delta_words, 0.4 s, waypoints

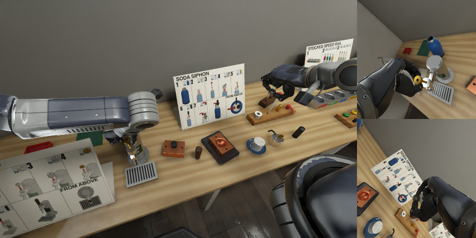R 320 349 427, 11 94 32, -54 -21 82, 9, tips 18 29 107, 18 62 108, 6 45 64, -10 42 58, -22 41 52. L -175 452 302, 0 100 1, 90 1 -43, 19, tips 16 -29 124, 23 -62 125, 6 -63 125, -11 -42 56, -22 -41 51. Base. Head -17 49. Camera 726, 0 75 66, 100 0 0

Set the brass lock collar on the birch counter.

R right 1 tipaway 0 close 3t499502498i501495498r500500500l501499501 L right 30 near 5 tipaway 3 cw 13 close 15t501485496i499508497m500507497r500500500l500500500 B500500499 E501500
